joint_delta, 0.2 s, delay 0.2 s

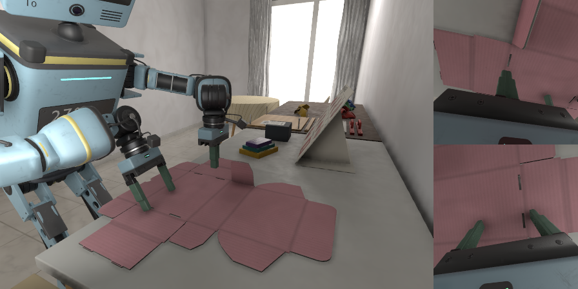R joints 92 29 -82 120 40 -93 82, 477 -76 18, 45 3 -89, 6 -100 0, 99. L joints 107 27 -83 90 79 -91 60, 541 117 48, 0 0 -100, -4 -100 0, 0. Torso joints 383. Base. Camera 865 -516 331, -43 86 -30, 90 44 0

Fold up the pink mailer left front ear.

R492503495493503513493501 L458676509730491501553500 B500500500
